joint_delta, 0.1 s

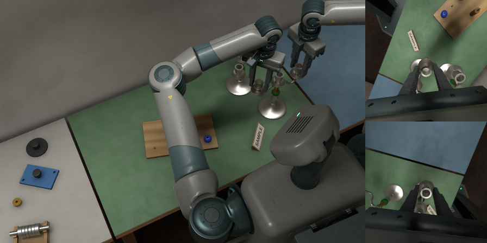R joints 129 53 -123 117 -70 80 136, 518 -309 192, 0 0 -100, -98 -17 0, 42. L joints 97 -3 -80 90 96 -99 -136, 511 -147 192, 0 0 -100, 76 65 0, 42. Torso joints 684. Base. Camera -280 407 1388, 53 -17 -83, -38 -92 -5

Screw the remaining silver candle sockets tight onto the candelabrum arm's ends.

R499500501500500500496500 L500500500500500500500504 B500500500
